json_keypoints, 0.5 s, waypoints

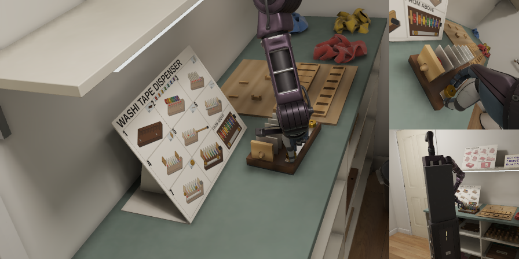R 237 -341 44, -4 2 -100, -59 -81 1, 33, tips 13 16 104, 20 62 106, 5 62 105, -8 34 55, -18 33 50. Base. Camera 847 486 785, -33 -78 -53, -87 47 -14
{"arm": {"points": [241.3, -343.4, 163.4, 252.1, -319.3, 43.4, 221.0, -362.2, 43.7], "thumb": [13.1, 16.5, 104.1], "index": [19.6, 62.1, 105.5], "middle": [5.1, 61.9, 105.2], "ring": [-7.9, 33.6, 55.5], "little": [-17.8, 33.1, 50.3]}, "base": [0.0, 0.0, 0.000]}

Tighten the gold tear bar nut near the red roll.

{"arm": {"points": [241.8, -346.1, 162.9, 251.9, -327.5, 43.1, 223.7, -356.0, 42.9], "thumb": [12.9, 22.9, 103.5], "index": [19.7, 55.1, 105.7], "middle": [5.1, 56.7, 105.4], "ring": [-8.0, 33.7, 53.9], "little": [-17.4, 33.3, 50.1]}, "base": [-0.1, 0.1, 0.000]}
